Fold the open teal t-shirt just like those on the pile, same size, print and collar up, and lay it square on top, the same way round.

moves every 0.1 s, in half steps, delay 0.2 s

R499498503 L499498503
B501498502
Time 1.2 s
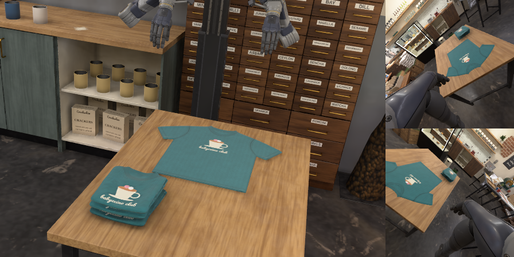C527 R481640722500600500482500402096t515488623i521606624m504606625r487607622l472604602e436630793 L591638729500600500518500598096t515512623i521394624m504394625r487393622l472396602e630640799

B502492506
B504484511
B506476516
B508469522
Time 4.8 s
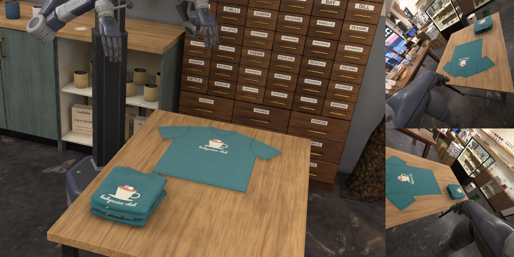C527 R436640664500600500542500409096t515488623i521606624m504606625r487607622l472604602e359630696 L522638733500600500458500591096t515512623i521394624m504394625r487393622l472396602e514640813

B506487513
B510479520
B513472527
B516466533
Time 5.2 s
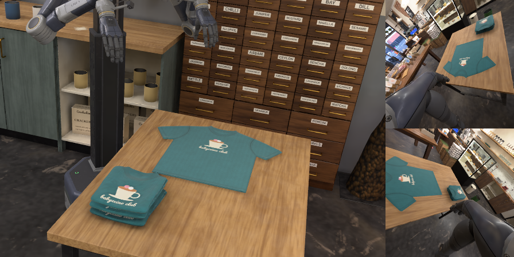C527 R437639662499600500545500411096t515488623i521606624m504606625r487607622l472604602e358630692 L521638733500600500455500589096t515512623i521394624m504394625r487393622l472396602e512640812

B519461539
B522456544
B524452549
B527448553
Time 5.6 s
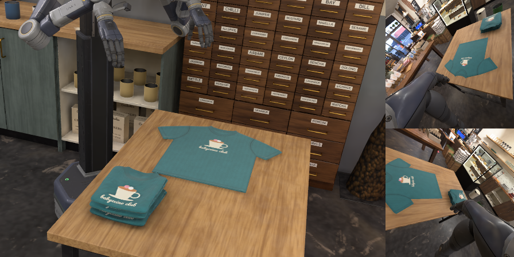C527 R439640650500600500554500416096t515488623i521606624m504606625r487607622l472604602e358630674 L515638730500600500446500584096t515512623i521394624m504394625r487393622l472396602e499640809

B529445556
B530442559
B531440561
B531439562
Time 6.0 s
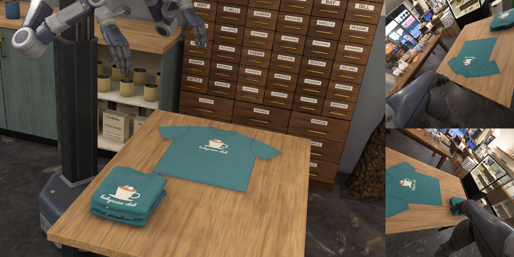C527 R446640634500600500568500426096t515488623i521606624m504606625r487607622l472604602e362630644 L507638725500600500432500574096t515512623i521394624m504394625r487393622l472396602e479640800

B531439562
B531439561
B531440560
B530442558
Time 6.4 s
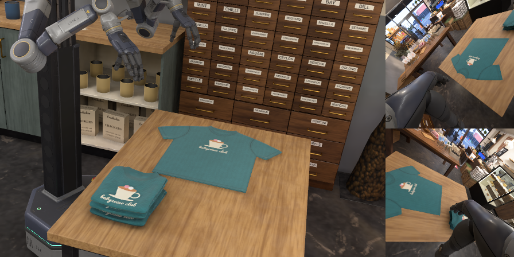C527 R457640616500600500581500441096t515488623i521606624m504606625r487607622l472604602e373630611 L499638718500600500419500559096t515512623i521394624m504394625r487393622l472396602e457640786

B528445555
B526449552
B524453548
B521458543
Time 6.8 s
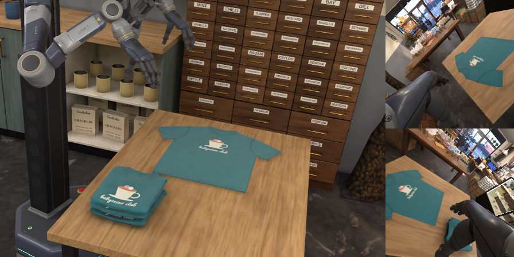C527 R470640602500600500590500456096t515488623i521606624m504606625r487607622l472604602e388630581 L494638709500600500410500544096t515512623i521394624m504394625r487393622l472396602e439640769

B518463537
B515469531
B512475525
B509481518
